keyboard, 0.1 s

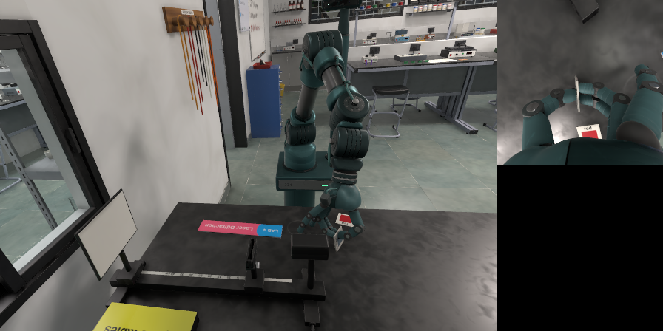R 188 503 513, -16 93 -32, -77 9 64, 0, tips 0 -13 128, 35 87 140, 12 4 131, -12 4 131, -35 87 140. Camera 1437, -4 47 88, 100 9 0

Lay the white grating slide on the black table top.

> thumb 0 -1 1 middle 0 1 1 ring 0 1 1
